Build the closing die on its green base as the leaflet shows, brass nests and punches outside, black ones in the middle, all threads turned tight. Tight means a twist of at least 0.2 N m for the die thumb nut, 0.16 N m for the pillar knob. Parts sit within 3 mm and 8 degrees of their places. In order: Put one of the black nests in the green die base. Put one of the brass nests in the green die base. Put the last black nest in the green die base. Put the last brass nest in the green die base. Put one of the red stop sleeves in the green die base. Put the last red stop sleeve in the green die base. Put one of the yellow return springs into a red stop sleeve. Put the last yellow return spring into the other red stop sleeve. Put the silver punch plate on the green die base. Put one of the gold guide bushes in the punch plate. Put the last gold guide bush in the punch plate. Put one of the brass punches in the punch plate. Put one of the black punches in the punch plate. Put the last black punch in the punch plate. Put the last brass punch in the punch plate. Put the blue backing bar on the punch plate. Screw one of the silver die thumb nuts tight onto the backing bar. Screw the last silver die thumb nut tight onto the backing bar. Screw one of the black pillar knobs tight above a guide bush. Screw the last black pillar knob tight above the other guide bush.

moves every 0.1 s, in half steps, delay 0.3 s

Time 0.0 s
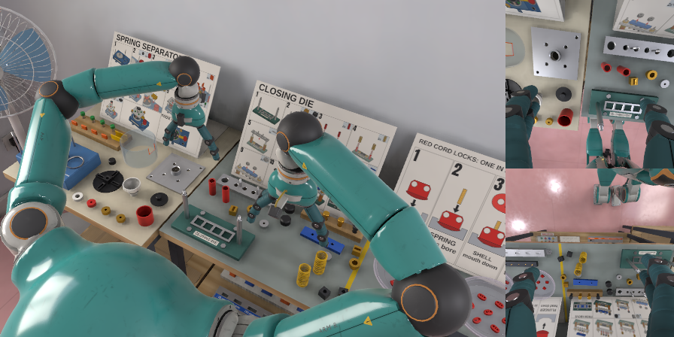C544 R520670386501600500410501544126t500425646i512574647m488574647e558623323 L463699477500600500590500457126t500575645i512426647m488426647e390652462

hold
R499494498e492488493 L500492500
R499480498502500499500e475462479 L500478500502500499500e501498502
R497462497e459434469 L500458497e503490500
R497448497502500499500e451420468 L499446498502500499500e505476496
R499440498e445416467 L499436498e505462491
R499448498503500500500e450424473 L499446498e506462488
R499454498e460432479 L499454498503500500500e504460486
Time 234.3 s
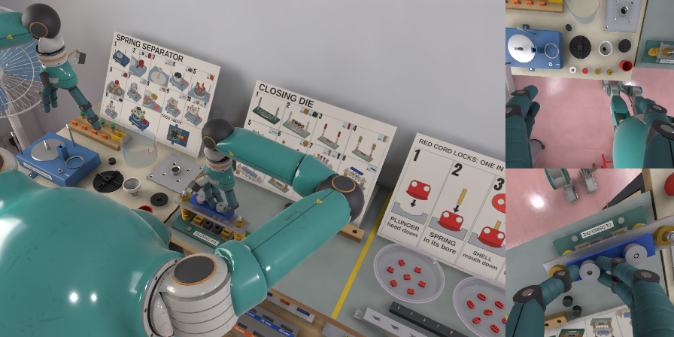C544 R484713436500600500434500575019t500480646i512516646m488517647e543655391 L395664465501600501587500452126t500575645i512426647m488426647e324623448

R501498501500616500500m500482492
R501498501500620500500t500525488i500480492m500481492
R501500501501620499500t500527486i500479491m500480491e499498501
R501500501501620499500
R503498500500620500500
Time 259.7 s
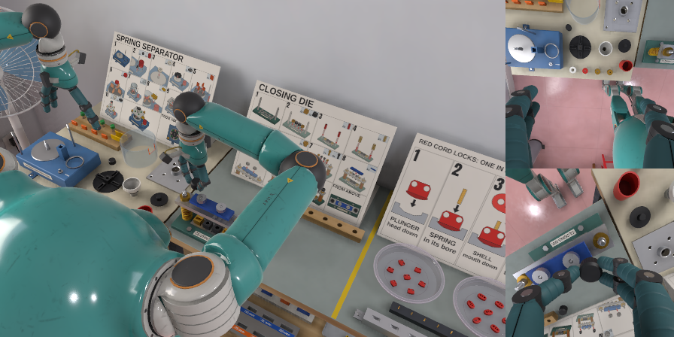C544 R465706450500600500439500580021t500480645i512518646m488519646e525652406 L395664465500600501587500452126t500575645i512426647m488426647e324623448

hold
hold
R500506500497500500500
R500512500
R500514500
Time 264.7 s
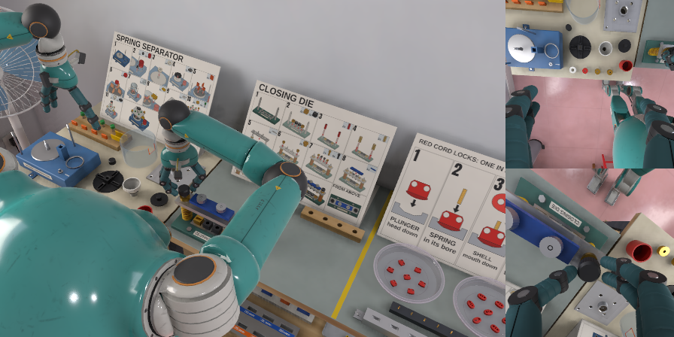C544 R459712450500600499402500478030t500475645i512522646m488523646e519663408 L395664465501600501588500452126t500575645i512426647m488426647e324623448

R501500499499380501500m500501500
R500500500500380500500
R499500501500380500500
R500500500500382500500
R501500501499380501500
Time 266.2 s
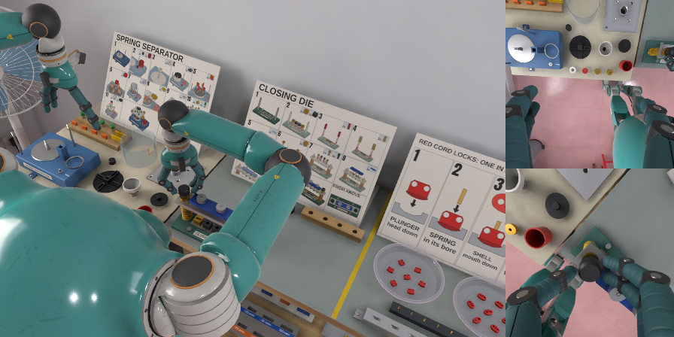C544 R459712450500600500592500539033t500474645i512525646m488525646e520655409 L395664465501600501587500452126t500575645i512426647m488426647e324623448

R500500500499380501500
R500500500500380500500
R500500500500382500500
R500502500499386501500t500503500i500496500m500497500
R500502500499408501500t500504500m500496500
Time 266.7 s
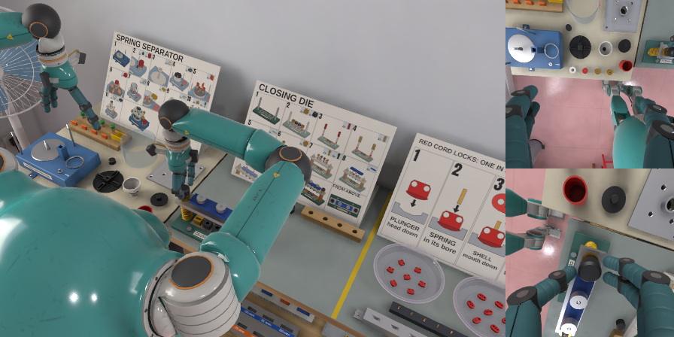C544 R459712450500600499506501600033t500474645i512525646m488525646e520653409 L395664465501600501587500452126t500575645i512426647m488426647e324623448

R500502500500436500500t500504500i500496500
R500500500500466500500t500504500i500496500m500496500
R500500500500488500500t500499500i500496500m500496500
Ri500496500m500496500
Ri500496500m500496500
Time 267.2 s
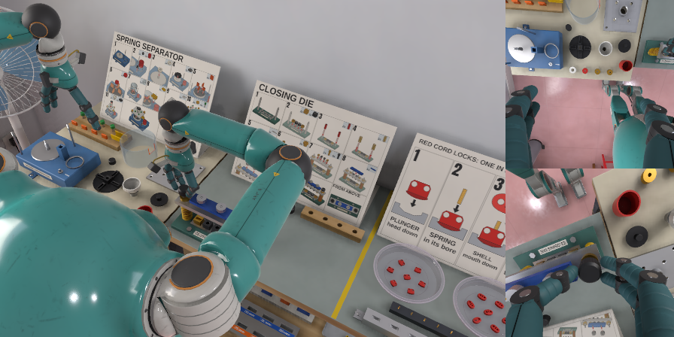C544 R459713450500600499431500572027t500477645i512521646m488521646e520652409 L395664465501600501587500452126t500575645i512426647m488426647e324623448

R500500500500504500500i500495500m500501500
R500500500500522500500t500511497i500493498m500493498
R501500499500546500500t500522492i500486494m500485494
R501500499500580500500t500525489i500482492m500481492
R500500500500606500500t500519492i500486494m500485494
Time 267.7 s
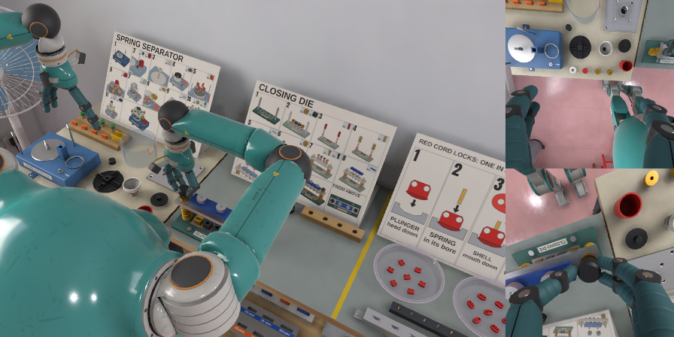C544 R459713450500600499431500573024t500476645i512517647m488518647e520652409 L395664465501600501588500452126t500575645i512426647m488426647e324623448

R500500500501616499500t500519492i500484493m500484494e499510499
R500500500501618499500t500522491i500482493m500481493
R500500500500618500500t500525489i500480491m500479492
R500500500500620500500t500527487i500478490m500477490
R500500500500620500500
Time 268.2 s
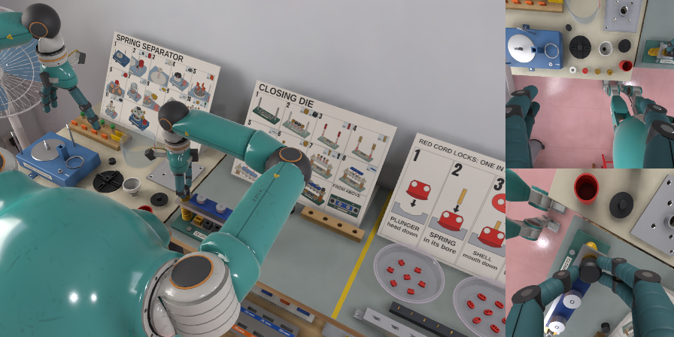C544 R459713450500600500509500600020t500480645i512516646m488517646e520653409 L395664465501600501588500452126t500575645i512426647m488426647e324623448

R501498499500620500500
R501498499501620499500
R500500500501620499500
R500500500500618500500
R500498500500620500500
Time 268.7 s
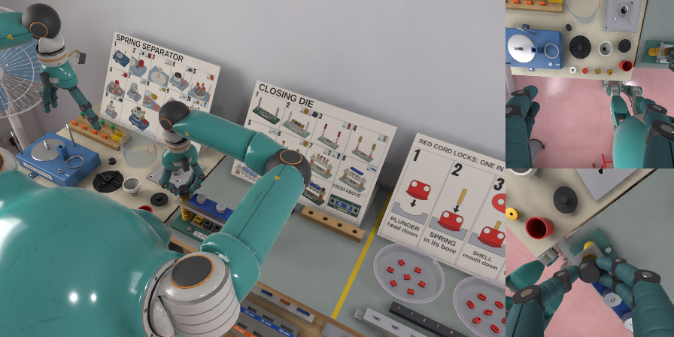C544 R459713450500600499589501546019t500480645i512516646m488517646e520655408 L395664465501600501588500452126t500575645i512426647m488426647e324623448

R499500499500618500500
R499500499501618499500e500514500
R499498499501620499500
R499498499500620500500
R499500499500618500500
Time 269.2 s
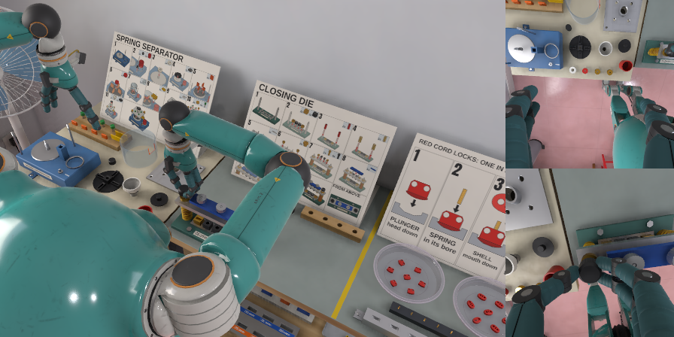C544 R459713451500600499574500433019t500480645i512516646m488517646e520656408 L395664465501600501587500452126t500575645i512426647m488426647e324623448

R499500499501618499500
R499498499501618499500
R499500499500620500500
R499500499500620500500
R499498499500618500500e496518499
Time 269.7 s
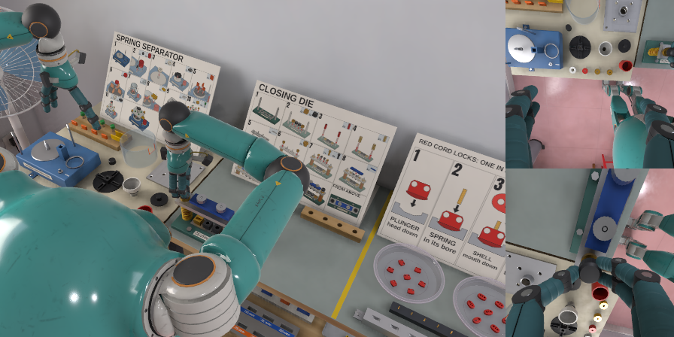C544 R459713450500600500473500404019t500480645i512516646m488516646e520659408 L395664465501600501587500452126t500575645i512426647m488426647e324623448

R499500499501618499500
R500500500501614499500
R500500500500594500500
R500498500500564500500t500521491i500484493m500483493
R500498500500534500500t500507497i500494498m500494498
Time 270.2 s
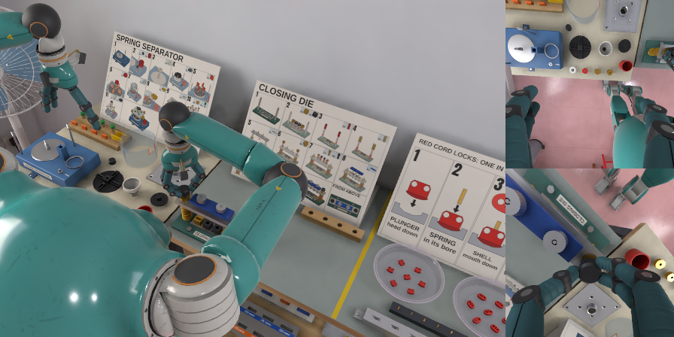C544 R459713450500600500402500481019t500480645i512515646m488516646e520663408 L395664465501600501587500452126t500575645i512426647m488426647e324623448

Rt500499500i500501500m500501500
R500498500t500498500i500502500m500502500
R500496500499496499500t500497500i500503500m500503500
R500496500499478499500t500497500i500503500m500504500
R500498500500454500500t500497500i500503500
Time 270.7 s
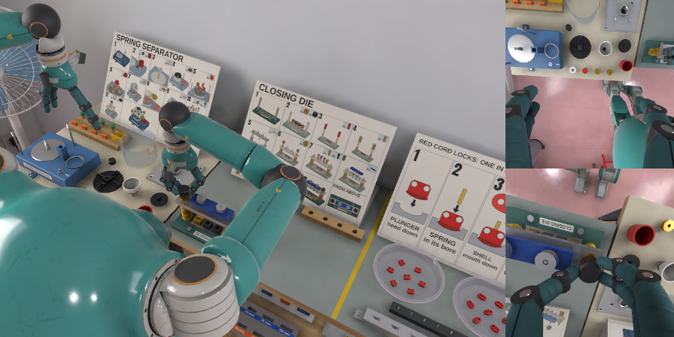C544 R459713450499600500402500522023t500478645i512517646m488518646e519665408 L395664465501600501587500452126t500575645i512426647m488426647e324623448

R500500500500422500500t500499500i500505500m500504500
R500500500499394501500
R500500500499382501500
R500500500500382500500i500502500
R500500500500382500500m500501500
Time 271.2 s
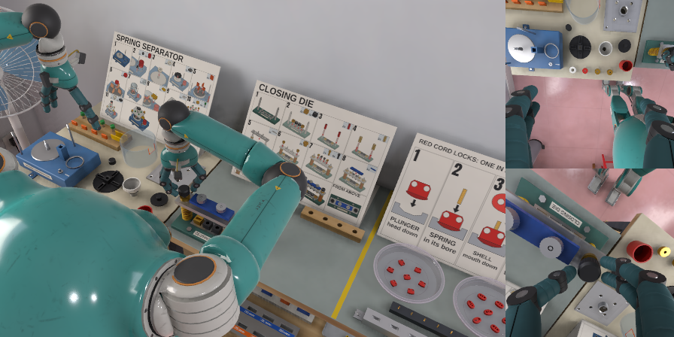C544 R459712450500600499403500478031t500474645i512522646m488523646e519663408 L395664465501600501587500452126t500575645i512426647m488426647e324623448

R501500501499380501500
R501500501499380501500
R500498500499380501500
R499498499500382500500
R500500500501382501500
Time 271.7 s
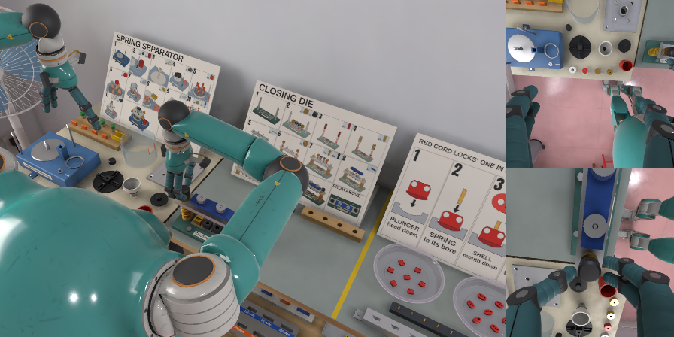C544 R459713450500600499477499403033t500474645i512525646m488525646e520660408 L395664465501600501587500452126t500575645i512426647m488426647e324623448

R500500500499380501500
R500500500499380501500
R500500500500382500500
R500500500500382500500
R500500500499380501500
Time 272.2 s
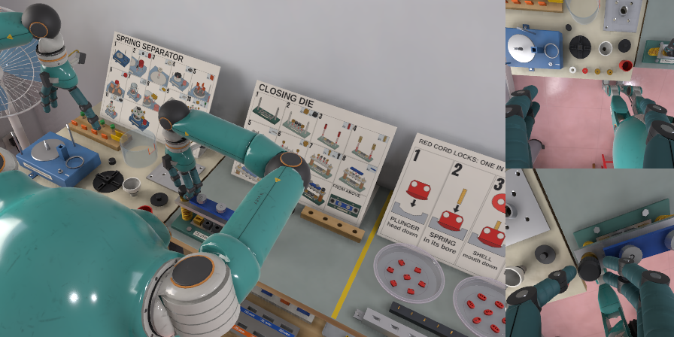C544 R459712450500600499577499436033t500474645i512525646m488525646e520657409 L395664465501600501587500452126t500575645i512426647m488426647e324623448

R501500501499380501500
R501500501500382500500
R500500500500382500500
R499500499499380501500
R500500500499380501500
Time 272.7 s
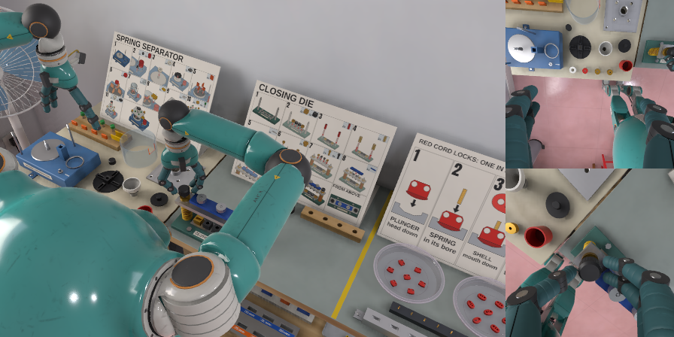C544 R459712450500600499592500540033t500474645i512525646m488525646e520655409 L395664465501600501587500452126t500575645i512426647m488426647e324623448

R501500501499382501500
R500500500499382501500
R500500500500382500500
R500500500500386500500t500503500i500496500m500496500
R500502500500408500500i500495500
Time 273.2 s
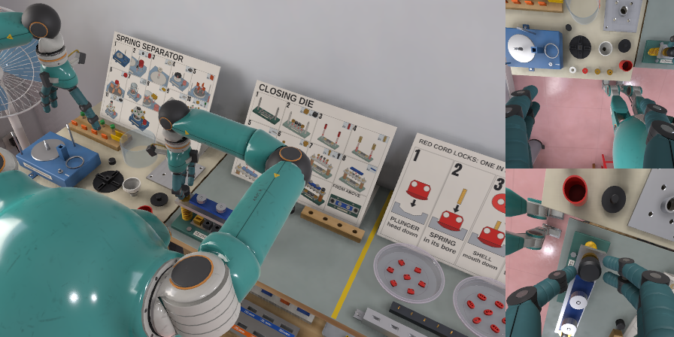C544 R459712450500600499516501599033t500474645i512525646m488525646e520653409 L395664465501600501587500452126t500575645i512426647m488426647e324623448

R500502500499436501500t500504500m500496500
R500502500500466500500t500504500i500495500m500496500
R500500500t500499500i500495500m500496500
R500500500500498500500i500495500m500496500
Rt500501500i500499500m500501500
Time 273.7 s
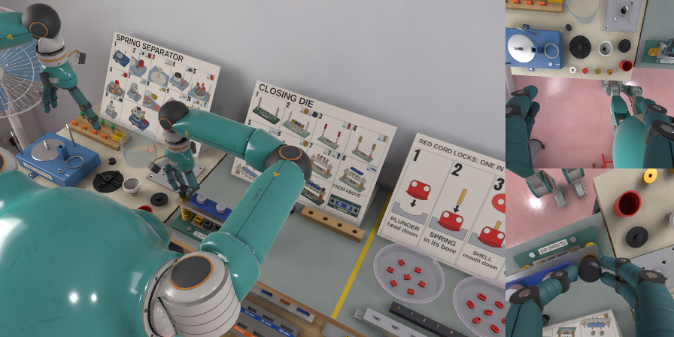C544 R459713450500600499430500572026t500477645i512520646m488521646e520652409 L395664465501600501587500452126t500575645i512426647m488426647e324623448

Rt500511497i500493497m500493498
R500500500500504500500t500515495i500490496m500490496
R500500500500522500500
R500500500500548500500t500515495i500488496m500489496
R500498500500580500500t500518493i500486494m500487495
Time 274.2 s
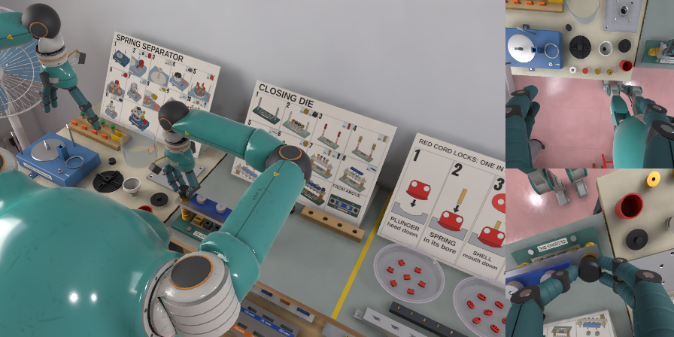C544 R459713450500600499429500570023t500478645i512518647m488519646e521652409 L395664465501600501587500452126t500575645i512426647m488426647e324623448

R500498500500604500500t500519492i500485494m500486495
R500500500501616499500t500520492i500484494m500485495e499510499
R500500500501620499500t500521491i500483493m500484494
R500498500500620500500t500524490i500481493m500482493
R500500500500618500500t500526488i500479491m500480492
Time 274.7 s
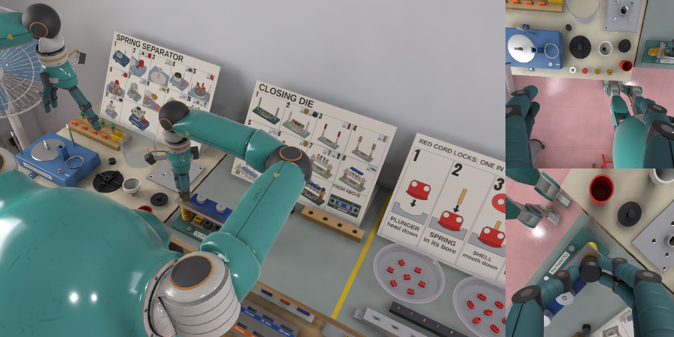C544 R459713450500600499487501599020t500479645i512517646m488517646e521653409 L395664465501600501587500452126t500575645i512426647m488426647e324623448

R500500500501618499500t500527487i500478491m500479491
R500498500501620499500i500478490
R500498500500620500500
R500500500500620500500
R500500500501620499500
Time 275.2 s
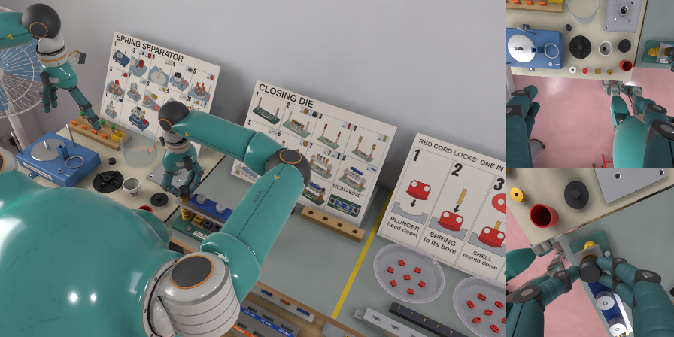C544 R459713450500600500583500556020t500480645i512516646m488517646e520655408 L395664465501600501588500452126t500575645i512426647m488426647e324623448

R500498500501620499500e500512500
R501498499500620500500
R501500499500618500500
R500498500501618499500
R499498499501618499500
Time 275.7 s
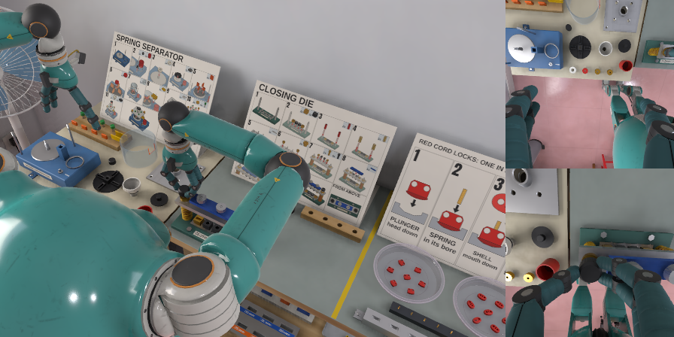C544 R459713450500600500587500450020t500480645i512516646m488517646e520657408 L395664465501600501587500452126t500575645i512426647m488426647e324623448

R499500499500620500500
R499500499500620500500
R499498499500618500500
R499498499500620500500e496516499
R499498499500620500500
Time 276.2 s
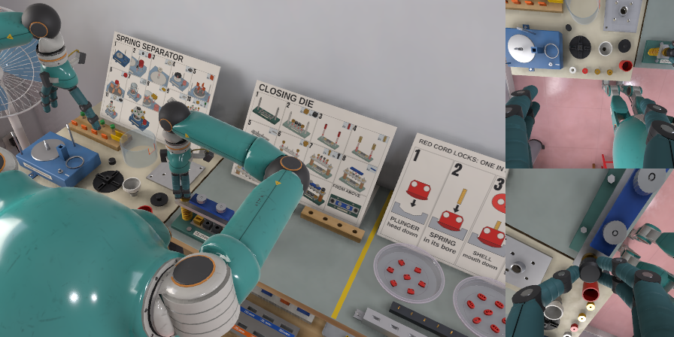C544 R459713451500600500494500400019t500480645i512516646m488517646e520659408 L395664465501600501587500452126t500575645i512426647m488426647e324623448

R499498499501618499500
R499498499501620499500
R499498499500614500500
R499498499500592500500
R499498499500564500500t500521491i500484494m500484494
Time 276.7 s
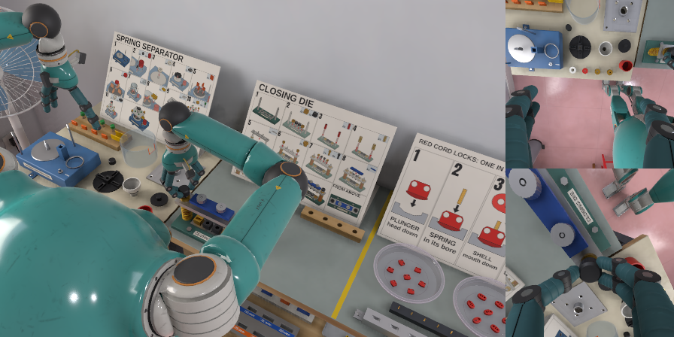C544 R459713450500600500413500451020t500480645i512516646m488517646e519663408 L395664465500600501587500452126t500575645i512426647m488426647e324623448

R499498499500534500500t500507497i500494498m500494498
Rt500499500i500501500m500501500
R499496499t500498500i500502500m500502500
R500494500500496500500t500498500i500503500m500503500
R500496500500478500500t500497500i500504500m500503500
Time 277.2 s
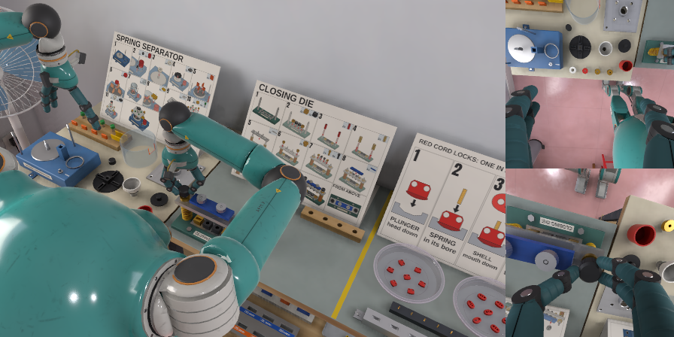C544 R459713450500600500402500522021t500479645i512517646m488518646e519665408 L395664465501600501587500452126t500575645i512426647m488426647e324623448

R500498500500454500500m500503500
R500500500500422500500
R501500501500396500500t500501500i500503500m500503500
R501500501500384500500t500500501i500503500
R500500500500382500500
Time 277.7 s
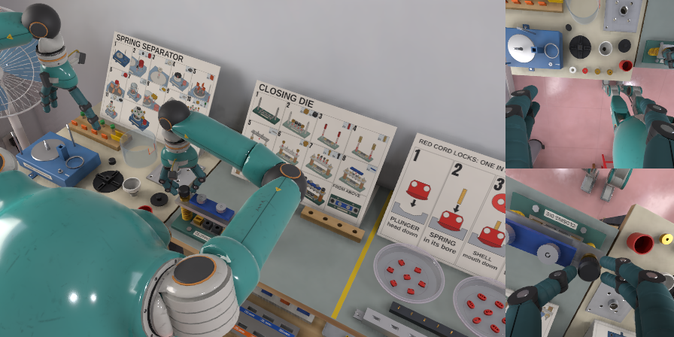C544 R459712450500600500400500498030t500475645i512521647m488522646e519664408 L395664465501600501588500452126t500575645i512426647m488426647e324623448

R500500500499380501500t500499500i500502500m500501500
R500500500499380501500
R501500501500382500500
R500500500500382500500
R500500500500380500500
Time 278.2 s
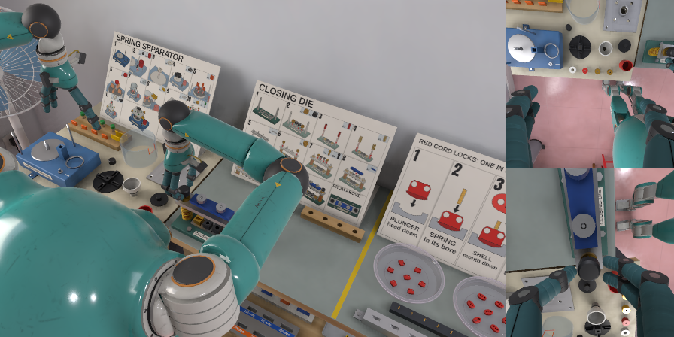C544 R459712450499600499456499410033t500474646i512525647m488524646e520660408 L395664465501600501587500452126t500575645i512426647m488426647e324623448

R500500500500380500500
R500500500500382500500e501498501
R500500500499382501500
R500500500499380501500
R500498500500382500500
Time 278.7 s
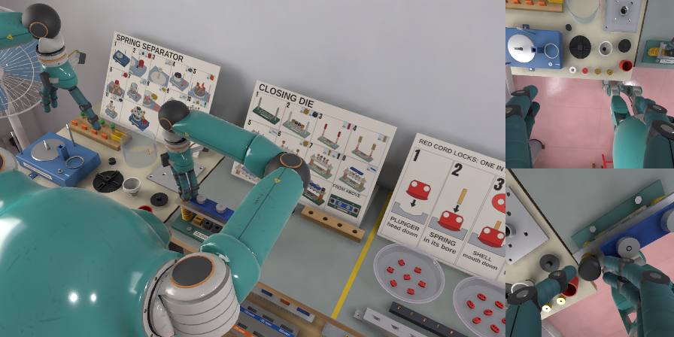C544 R459712450500600500560500420034t500474645i512525647m488524646e520657408 L395664465501600501587500452126t500575645i512426647m488426647e324623448

R500500500500382500500
R500500500499380501500
R500500500499380501500
R500500500500382500500
R500498500500380500500
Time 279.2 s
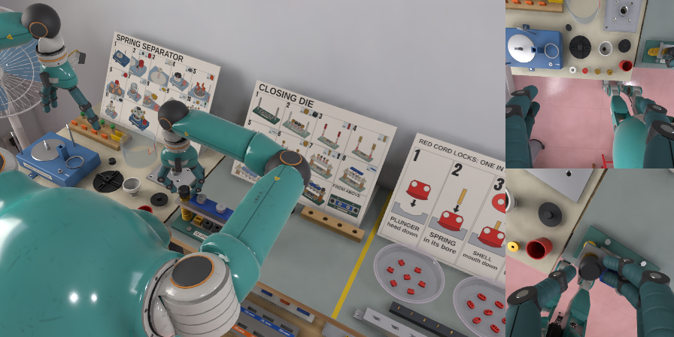C544 R459712450500600499598500518034t500474645i512525647m488524646e520656409 L395664465501600501588500452126t500575645i512426647m488426647e324623448

R500498500499380501500
R500500500499382501500
R501502501499382501500
R500502500500382500500
R500502500500386500500t500504500i500496500m500496500
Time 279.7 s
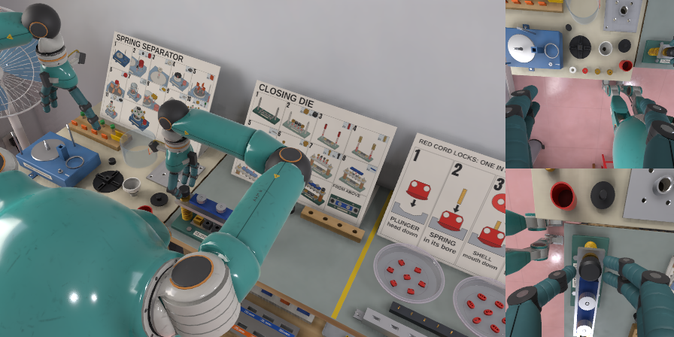C544 R459712450500600499527501596034t500474645i512525647m488524646e520654409 L395664465501600501587500452126t500575645i512426647m488426647e324623448

R500500500500408500500t500505500i500495500
R500500500499436501500i500495500m500496500
R500502500500466500500t500499500i500495500m500496500
R501502501500488500500t500499500i500495500m500496500
Ri500495500m500496500
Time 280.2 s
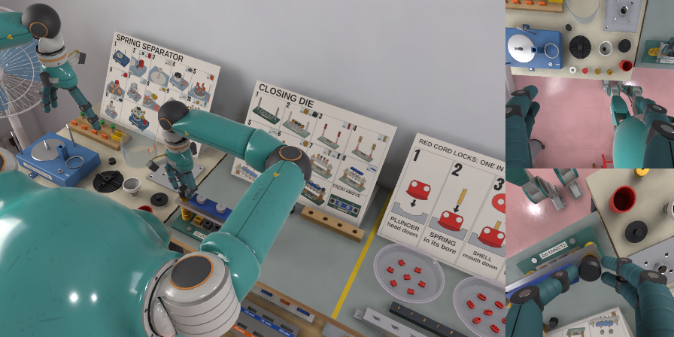C544 R459713450500600500436500577027t500477645i512522647m488521646e520653409 L395664465501600501587500452126t500575645i512426647m488426647e324623448

R500500500t500501500i500499500m500499500
R500500500500506500500t500511497i500493497m500494498
R501500499500524500500t500519493i500487494m500488495
R500500500500546500500t500521491i500484493m500485494
R500498500500578500500i500485494m500485494
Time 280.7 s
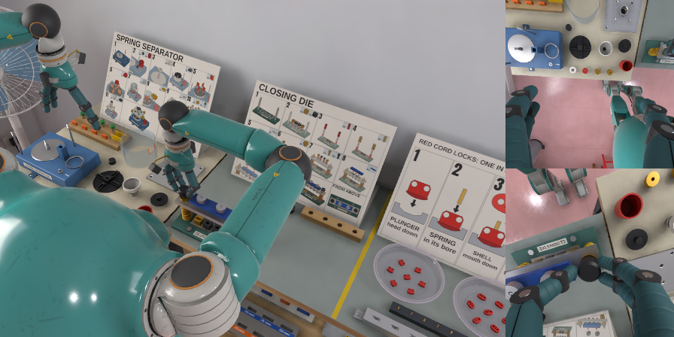C544 R459713450500600499429500570025t500476646i512518647m488518647e521653409 L395664465501600501587500452126t500575645i512426647m488426647e324623448

R500498500501606499500t500520492i500484494m500484494
R500498500501616499500
R500498500500618500500t500521492i500483494m500483494
R500498500500620500500t500523490i500481493m500481493e500512497
R500498500501620499500t500526488i500479491m500479491
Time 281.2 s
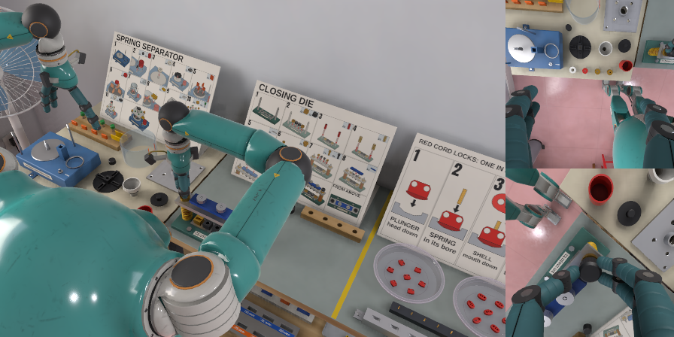C544 R459713450500600499488501599020t500480645i512517646m488517646e521653409 L395664465501600501587500452126t500575645i512426647m488426647e324623448

R500500500501620499500t500527487i500478490m500478491
R500500500501620499500
R501498499500620500500
R501498499500620500500
R501500499501620499500
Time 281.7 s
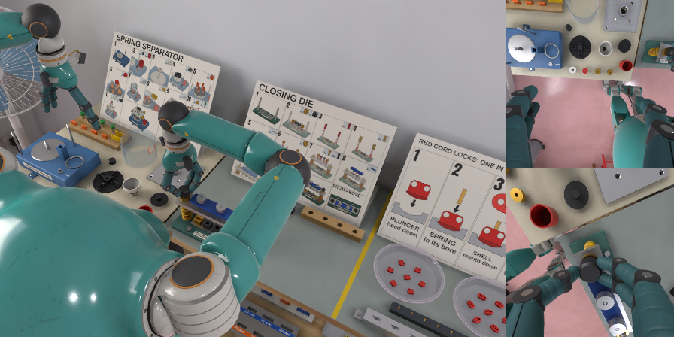C544 R459713450500600499583500555020t500480645i512516646m488517646e520655408 L395664465501600501588500452126t500575645i512426647m488426647e324623448

R501500499501618499500
R500498497500620500500
R499498499500620500500e497514500
R499498499499620499500
R499498499501620499500
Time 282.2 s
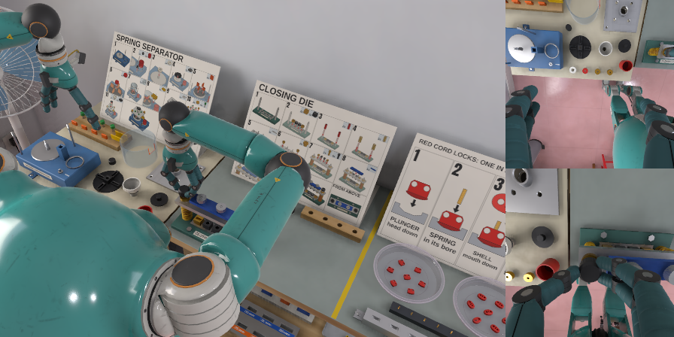C544 R459713451500600500587500450020t500480645i512516646m488517646e520657408 L395664465501600501587500452126t500575645i512426647m488426647e324623448

R499498499501620499500
R499498499500618500500
R499498499500618500500
R499498499500618500500
R499498499500620500500
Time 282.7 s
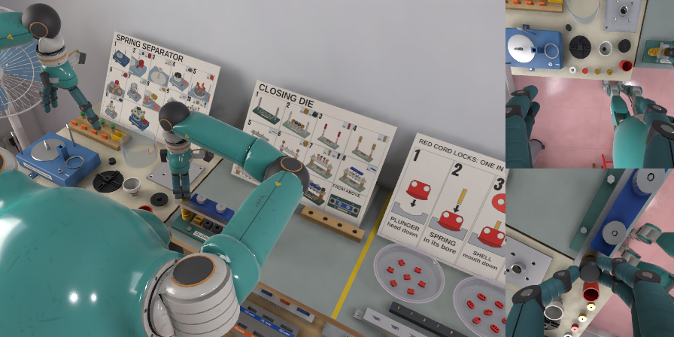C544 R459713450500600500493500400020t500480645i512516646m488517646e520660408 L395664465501600501587500452126t500575645i512426647m488426647e324623448

R499498499500620500500
R497498500500620500500e494518500
R497498500500616500500
R497498500500592500500
R497498500500564500500t500521491i500484493m500483493
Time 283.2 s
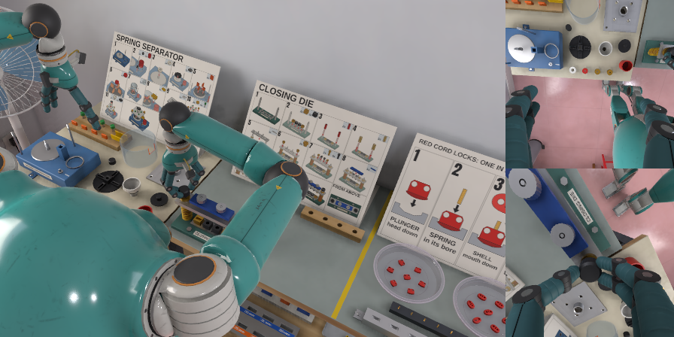C544 R459713450500600500408500461020t500480645i512516646m488517646e520662408 L395664465501600501587500452126t500575645i512426647m488426647e324623448

R500498500500534500500t500507497i500494498m500494498
Rt500499500i500501500m500501500
R500496500t500498500i500502500m500502500
R500496500500496500500t500498500i500503500m500503500
R500496500500478500500t500497500i500504500m500504500
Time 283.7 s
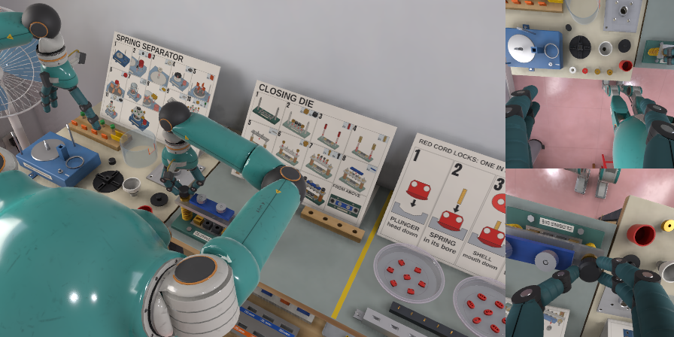C544 R459713450500600500403500522021t500478645i512516646m488517646e519666408 L395664465501600501587500452126t500575645i512426647m488426647e324623448

R500498500500454500500
R500500500500422500500i500505500m500504500
R500500500500396500500t500501500
R500500500500384500500t500500501i500503500
R500500500500382500500t500500501
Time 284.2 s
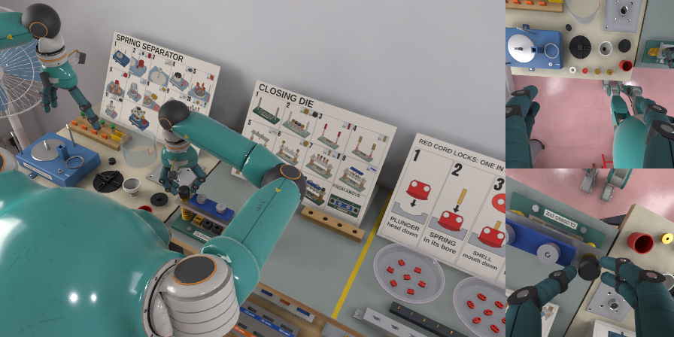C544 R459712450500600500400500505029t500475645i512521646m488522646e519664408 L395664465501600501588500452126t500575645i512426647m488426647e324623448

R500500500499380501500t500499500m500501500
R500500500497380500500
R501500501500380500500
R500500500500380500500
R500500500500382500500
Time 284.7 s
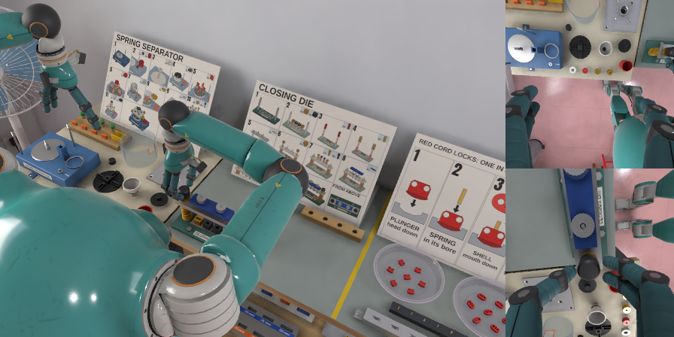C544 R459712450499600499455499411033t500474646i512525647m488524646e520661408 L395664465501600501587500452126t500575645i512426647m488426647e324623448

R500500500499380501500
R500500500499380501500
R500500500500382500500
R500498500500380500500
R500498500499380501500
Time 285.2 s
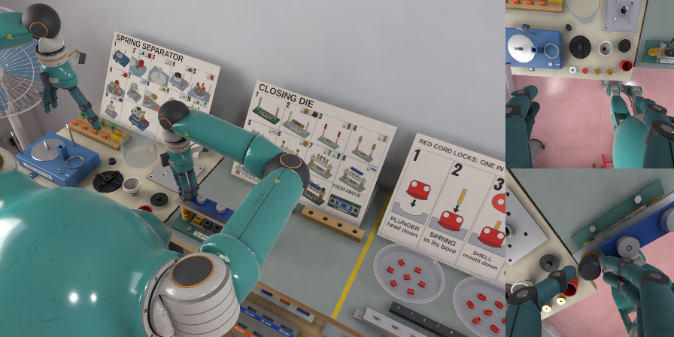C544 R459712450500600499560499420034t500474645i512525647m488525646e520658408 L395664465501600501587500452126t500575645i512426647m488426647e324623448

R500500500499382501500
R500502500499380501500
R500500500500380500500
R501498501501380501500
R500498500499380501500
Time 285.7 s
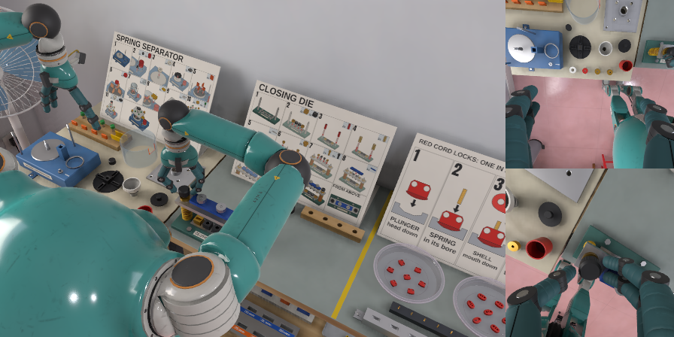C544 R459712450500600499598500517034t500474645i512525647m488525646e520655409 L395664465501600501587500452126t500575645i512426647m488426647e324623448

R501500499499380501500
R500502500500380500500
R500502500500382500500
R500500500499382501500
R500500500499386501500t500504500i500496500m500496500
